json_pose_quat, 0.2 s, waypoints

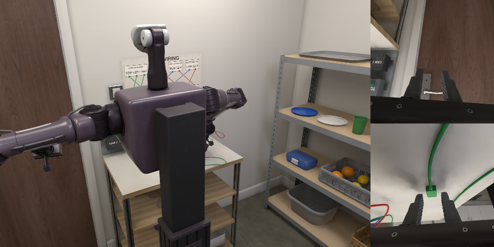R 410 -346 27, -12 66 -74, -98 -18 0, 31. L 485 367 211, 74 -18 -65, 23 97 0, 31. Base. Camera -783 367 792, 81 -46 -36, -50 -87 -2
{"right": {"position": [0.410, -0.346, 0.027], "rotation": [0.229, -0.716, 0.600, 0.275], "gripper": 0.031}, "left": {"position": [0.485, 0.367, 0.211], "rotation": [0.416, 0.103, 0.902, -0.050], "gripper": 0.031}, "base": [0.000, 0.000, 0.000]}

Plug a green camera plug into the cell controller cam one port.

{"right": {"position": [0.410, -0.343, 0.018], "rotation": [0.233, -0.717, 0.597, 0.274]}, "left": {"position": [0.484, 0.367, 0.211]}}
